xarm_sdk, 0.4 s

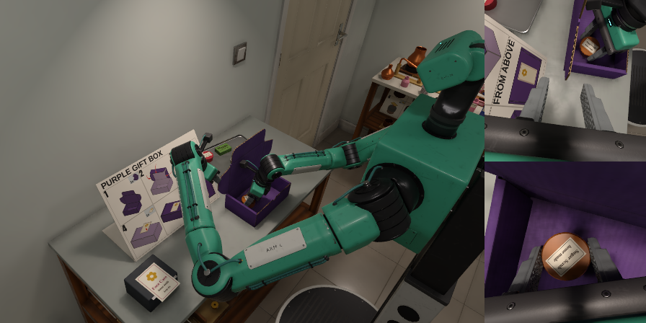R 544 46 36, 31 14 -94, 42 -91 0, 55. L 606 197 224, 1 -59 -81, -100 0 -1, 40. Base. Camera 16 889 1082, 43 -63 -65, -78 -62 9
right.set_servo_cartesian([543.9, 46.0, 35.8, 179.9, -19.8, 24.7])
right.set_gripper_position(423)
left.set_servo_cartesian([606.1, 197.1, 223.5, -179.3, -36.1, -90.6])
left.set_gripper_position(309)
base.move(0.0, 0.0, 0.0)

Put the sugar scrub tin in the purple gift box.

right.set_servo_cartesian([544.3, 45.1, 25.7, 179.9, -20.1, 24.7])
right.set_gripper_position(524)
left.set_servo_cartesian([606.2, 197.1, 223.6, -179.3, -36.1, -90.6])
base.move(-0.1, 0.0, 0.0)
